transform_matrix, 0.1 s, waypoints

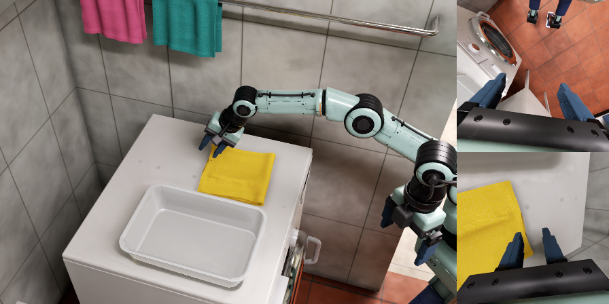R 452 -646 93, 34 -31 -89, 66 -60 46, 35. L 293 -54 279, 0 0 -100, 0 100 0, 94. Camera 906 341 1159, -33 -63 -71, -89 46 1
right matrix: 0.674 0.657 0.338 0.452 0.739 -0.597 -0.311 -0.646 -0.003 0.459 -0.888 0.093; gripper: 0.035
left matrix: -1.000 0.001 0.002 0.293 0.001 1.000 0.000 -0.054 -0.002 0.000 -1.000 0.279; gripper: 0.094

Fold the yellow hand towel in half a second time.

right matrix: 0.596 0.723 0.349 0.444 0.802 -0.519 -0.294 -0.647 -0.032 0.455 -0.890 0.092
left matrix: -1.000 0.000 0.002 0.292 0.000 1.000 0.000 -0.054 -0.002 0.000 -1.000 0.279
